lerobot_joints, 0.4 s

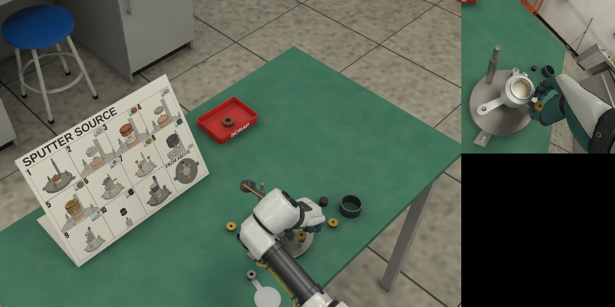R joints 25 15 79 -23 -98 78, 482 -443 66, 0 0 -100, 4 -100 0, 26, tips 16 26 124, 24 67 125, 6 68 125, -10 42 58, -21 40 53. Torso joints 392. Base. Camera 35 178 1166, 50 -45 -74, -68 -73 -1
{"j1.pos": 25.0, "j2.pos": 14.9, "j3.pos": 79.1, "j4.pos": -23.2, "j5.pos": -97.9, "j6.pos": 77.9, "grip.pos": 27, "thumb_x.pos": 15.5, "thumb_y.pos": 26.1, "thumb_z.pos": 124.3, "index_x.pos": 23.8, "index_y.pos": 67.0, "index_z.pos": 125.1, "middle_x.pos": 6.2, "middle_y.pos": 67.6, "middle_z.pos": 125.1, "ring_x.pos": -10.3, "ring_y.pos": 41.8, "ring_z.pos": 58.5, "little_x.pos": -21.5, "little_y.pos": 39.7, "little_z.pos": 53.0, "t1.pos": 391.7, "forward.pos": 0.0, "left.pos": 0.0, "turn_left.pos": 0.0}

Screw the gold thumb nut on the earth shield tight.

{"j1.pos": 22.7, "j2.pos": 13.6, "j3.pos": 83.0, "j4.pos": -24.8, "j5.pos": -100.2, "j6.pos": 79.3, "grip.pos": 17, "thumb_x.pos": 15.2, "thumb_y.pos": 25.9, "thumb_z.pos": 124.3, "index_x.pos": 23.8, "index_y.pos": 67.7, "index_z.pos": 125.1, "middle_x.pos": 6.5, "middle_y.pos": 67.3, "middle_z.pos": 125.4, "ring_x.pos": -10.3, "ring_y.pos": 41.4, "ring_z.pos": 63.8, "little_x.pos": -21.1, "little_y.pos": 38.9, "little_z.pos": 58.0, "t1.pos": 391.7, "forward.pos": 0.0, "left.pos": 0.2, "turn_left.pos": 0.0}
